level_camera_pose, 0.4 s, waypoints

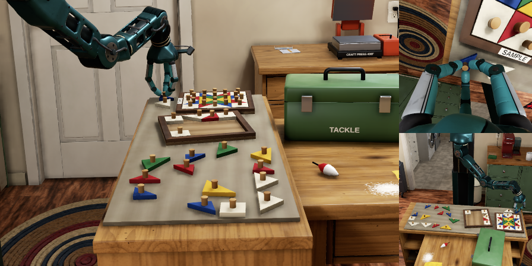R -127 468 2036, 0 100 -1, -23 -1 -97, 16, tips 0 -16 152, 14 8 153, -14 8 153. Base. Camera 1407, -1 29 96, 100 3 0
R468617759500600499477499403016t500500500i500500500m500500500 B500500500

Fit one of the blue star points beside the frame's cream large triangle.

R468618759500600499477499403000t500506500i494496500m506496500
